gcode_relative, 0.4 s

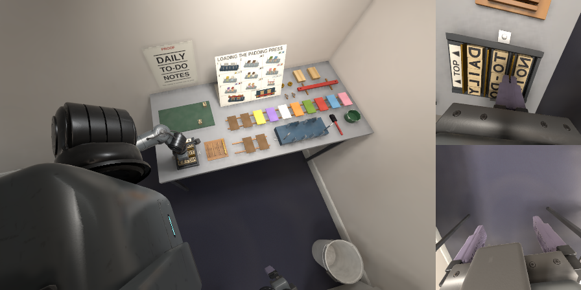R 275 -281 956, 0 0 -100, 0 -100 0, 94. L 132 379 849, 0 0 -100, -18 -98 0, 2. Base. Head 66 69. Camera 183 51 1738, 15 33 -93, 91 -41 0

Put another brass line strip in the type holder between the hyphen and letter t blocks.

T2 G91 G1 X0.2 Y0.0 Z-5.1 A0.0 B0.0 C0.0 S0.0
